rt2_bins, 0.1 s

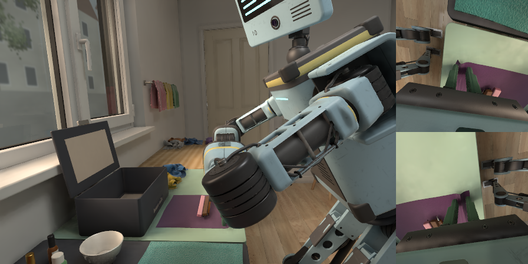R 347 -101 13, -1 0 -100, -100 -1 1, 19. L 344 104 13, 0 0 -100, 100 -1 0, 19. Base. Camera 332 792 389, 13 -98 -14, -99 -13 -5

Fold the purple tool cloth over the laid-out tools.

0 129 128 128 128 127 128 222 129 128 128 128 128 128 224 128 128 128
